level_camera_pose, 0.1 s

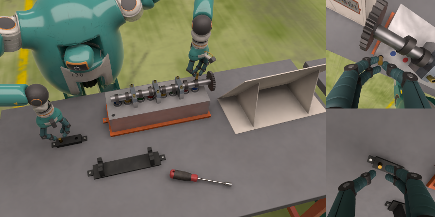R -412 924 609, 0 100 0, 78 0 62, 19, tips 0 -19 145, 12 18 146, -12 18 147. L 132 854 874, 0 100 0, -79 0 -62, 2, tips 0 10 145, 12 -11 147, -12 -6 145. Base. Camera 991, -1 78 62, 100 1 0
R397731402500600500578500562019t500500500i500500500m500500500 L533714468500600500421500438002t500500500i500500500m500500500 B500500500

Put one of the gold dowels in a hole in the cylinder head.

R397732402500600500578500562020i500501500 L533714468500600501421500438000t500497499i500506497m500500501
